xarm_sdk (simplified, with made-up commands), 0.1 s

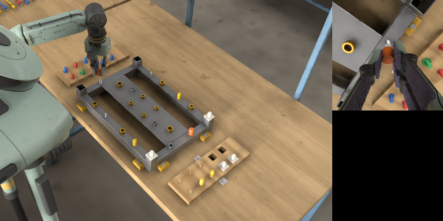R 596 186 112, 0 0 -100, -49 87 0, 16. Base. Camera -139 -736 1146, 54 42 -73, 67 -74 6
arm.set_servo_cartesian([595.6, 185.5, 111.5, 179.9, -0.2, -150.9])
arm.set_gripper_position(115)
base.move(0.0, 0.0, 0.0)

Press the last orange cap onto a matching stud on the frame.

arm.set_servo_cartesian([595.8, 184.8, 112.1, 179.9, -0.1, -150.9])
arm.set_gripper_position(0)
